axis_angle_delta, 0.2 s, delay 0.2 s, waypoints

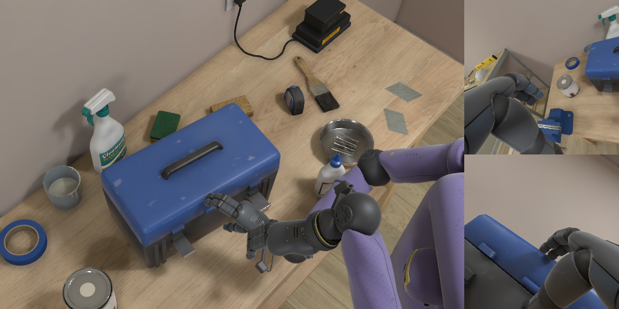R 599 -238 176, 77 -40 -50, 44 -24 87, 83, tips 17 -11 104, 26 91 107, 7 91 107. L 492 16 516, 0 0 -100, -100 0 0, 83, tips 17 11 104, 26 -92 107, 7 -92 107. Camera 614 512 1531, -2 -56 -82, -100 -5 6

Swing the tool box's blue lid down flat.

right position: -0.1 0.3 -0.1; rotation: 0.70 0.62 0.35 0.4; thumb: 0.0 0.0 0.1; index: 0.0 0.1 0.0; middle: 0.0 -0.4 0.1
left position: 0.0 -0.1 0.0
